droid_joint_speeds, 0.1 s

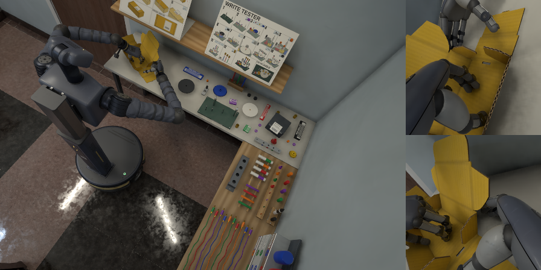R joints 46 52 -70 104 52 -13 82, 553 -83 840, 4 88 -48, 100 -5 -2, 96, tips 15 -16 121, 21 110 122, 4 110 123, -13 111 119, -28 108 100. L joints 75 33 -91 94 74 -43 -9, 556 27 818, 14 3 -99, -34 94 -2, 40, tips 16 -19 124, 24 -74 125, 6 -75 125, -10 -41 66, -21 -39 60. Torso joints 631. Base. Camera -424 -790 2324, 42 9 -90, 44 -89 12

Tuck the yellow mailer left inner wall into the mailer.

[-0.32, 0.11, 0.34, 0.21, -0.35, -0.23, 0.21, 0.00, 0.000, 0.000, 0.000, 0.000, 0.000, 0.000, 0.000, 0.011, -0.007, 0.005, 0.011, -0.002, 0.000, 0.011, -0.007, 0.00, 0.00, 0.00, 0.00, 0.01, 0.00, -0.01, 0.54, 0.000, 0.000, 0.000, 0.000, 0.000, 0.000, 0.000, 0.000, 0.000, 0.000, 0.000, 0.000, 0.000, 0.000, 0.000, -0.001, 0.000, 0.000, 0.00]
